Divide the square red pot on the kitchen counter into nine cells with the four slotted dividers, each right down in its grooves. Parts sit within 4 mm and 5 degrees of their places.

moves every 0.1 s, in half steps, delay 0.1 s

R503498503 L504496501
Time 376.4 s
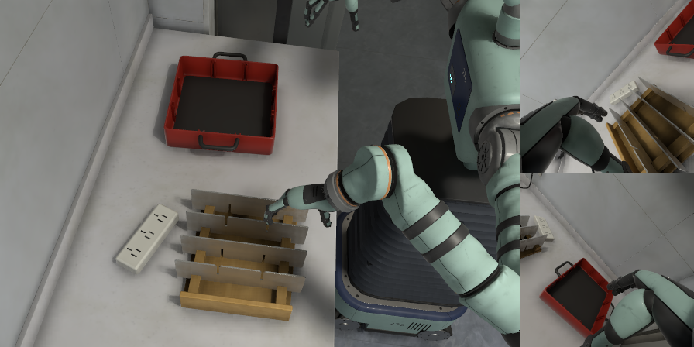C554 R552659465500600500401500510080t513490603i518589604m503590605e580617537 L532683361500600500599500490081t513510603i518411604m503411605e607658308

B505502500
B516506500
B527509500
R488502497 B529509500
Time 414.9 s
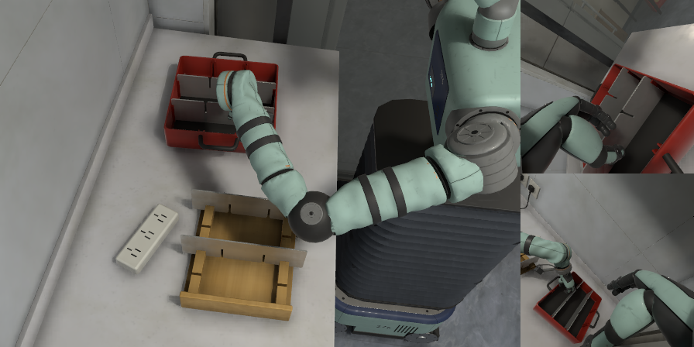C554 R553623462500600500401500510080t513490603i518589604m503590605e584599531 L501713451481598508489506401022t512478604i520443605m505443605e541686362

L512498393496500491500
L512498393496500491500
L510498393496500491500
L510498393496500493500
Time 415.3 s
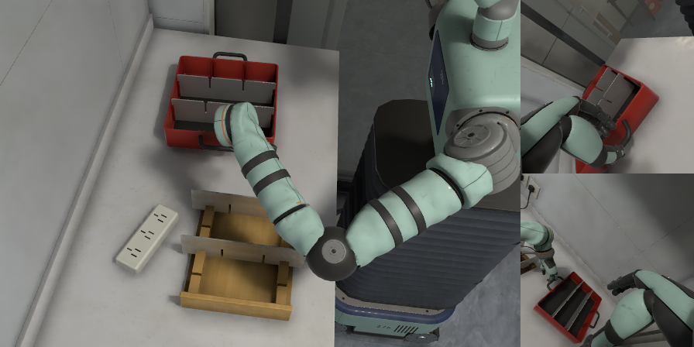C554 R553623461500600500401500510080t513490603i518589604m503590605e584599531 L504713425487599505489504401022t512478604i520443605m505443605e548684343

L512498393496500493500
L512498393496502491500
L510498393496502491500
L511498395496500493500
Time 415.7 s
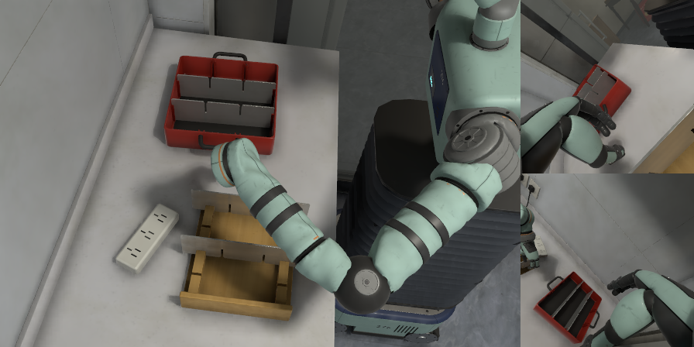C554 R553623461500600500401500510080t513490603i518589604m503590605e584599531 L506713402492600503489502401022t512478604i520443605m505443605e558680329

L511498395498500493500
L510498401498500493500
L509498411495500495500
L507498434497500495500
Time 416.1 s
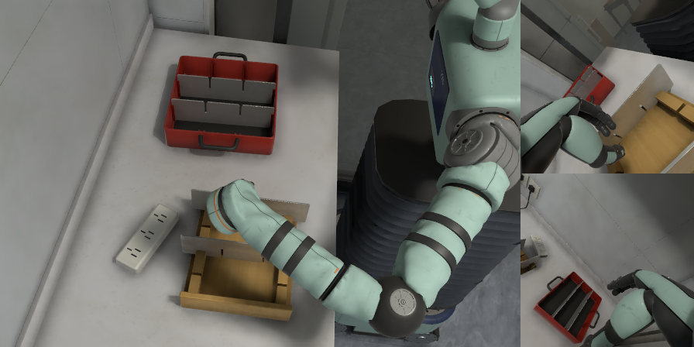C554 R553623461500600500401500510080t513490603i518589604m503590605e584599531 L509713379497600502489502401022t512478604i520443605m505443605e567675319

L506498456497500495500
L504498476
hold
L502496501
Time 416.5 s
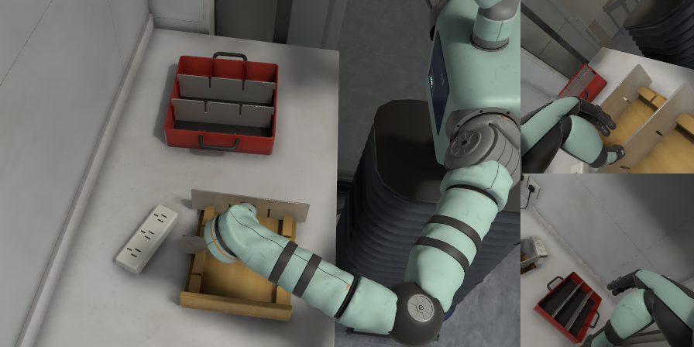C554 R553623461500600500401500510080t513490603i518589604m503590605e584599531 L510713368500600500489500401022t512478604i520443605m505443605e571672316

hold
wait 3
L503496505
hold
hold
